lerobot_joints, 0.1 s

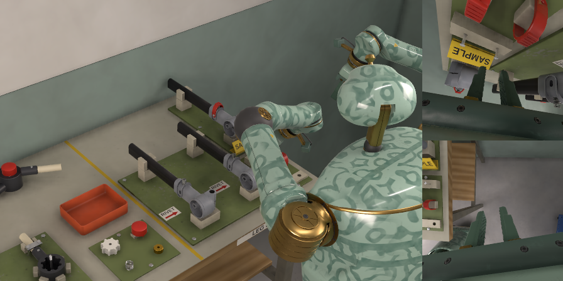R joints 123 79 -93 112 -118 102 -13, 505 -388 167, 33 9 -94, 26 -97 0, 24. L joints 119 -21 -116 74 -141 99 -93, 569 -112 68, 68 22 -70, -31 95 0, 24. Torso joints 215. Base. Camera -529 1110 1249, 59 -56 -59, -66 -75 5
{"right_j1.pos": 123.3, "right_j2.pos": 78.8, "right_j3.pos": -93.0, "right_j4.pos": 112.4, "right_j5.pos": -118.3, "right_j6.pos": 101.9, "right_j7.pos": -12.5, "right_grip.pos": 22, "left_j1.pos": 118.5, "left_j2.pos": -20.6, "left_j3.pos": -115.8, "left_j4.pos": 74.0, "left_j5.pos": -141.2, "left_j6.pos": 99.0, "left_j7.pos": -93.0, "left_grip.pos": 22, "t1.pos": 214.6, "forward.pos": 0.0, "left.pos": 0.0, "turn_left.pos": 0.0}

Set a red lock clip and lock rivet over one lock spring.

{"right_j1.pos": 123.2, "right_j2.pos": 78.8, "right_j3.pos": -93.0, "right_j4.pos": 112.4, "right_j5.pos": -118.2, "right_j6.pos": 101.9, "right_j7.pos": -12.5, "right_grip.pos": 22, "left_j1.pos": 118.3, "left_j2.pos": -20.6, "left_j3.pos": -115.9, "left_j4.pos": 74.1, "left_j5.pos": -141.3, "left_j6.pos": 98.9, "left_j7.pos": -92.8, "left_grip.pos": 22, "t1.pos": 214.6, "forward.pos": 0.2, "left.pos": 0.1, "turn_left.pos": 0.0}
